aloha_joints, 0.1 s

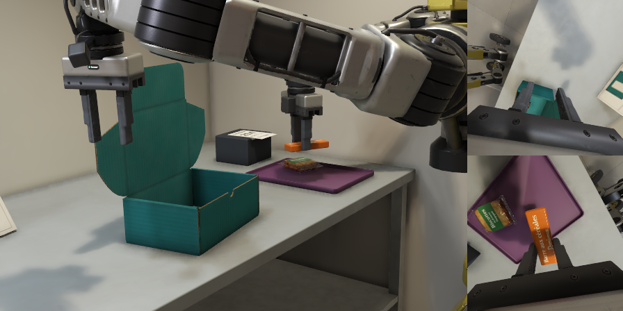R joints 106 60 -113 98 97 -80 -20, 453 -318 100, 0 0 -100, -83 56 0, 31. L joints 116 52 -106 86 108 -93 -47, 486 290 230, 2 -6 -100, 99 17 0, 44. Torso joints 347. Base. Camera -148 971 406, 51 -83 -23, -86 -52 -3
[2.023, 0.899, -1.845, 1.503, 1.886, -1.626, -0.817, 0.40, 1.846, 1.039, -1.973, 1.710, 1.685, -1.392, -0.347, 0.29, 0.347, 0.000, 0.000, 0.000]

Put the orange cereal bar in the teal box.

[2.024, 0.900, -1.845, 1.502, 1.887, -1.626, -0.817, 0.40, 1.829, 0.910, -1.935, 1.677, 1.714, -1.391, -0.010, 0.26, 0.347, 0.000, 0.000, 0.000]
